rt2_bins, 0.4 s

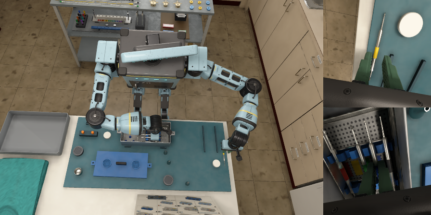R 386 34 55, 0 1 -100, 100 0 0, 6. L 464 468 71, 1 -1 -100, -3 -100 1, 20. Base. Camera 892 14 1358, -48 4 -88, -2 100 5

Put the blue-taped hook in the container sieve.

0 128 128 120 128 128 128 254 128 128 128 128 128 128 208 128 128 128
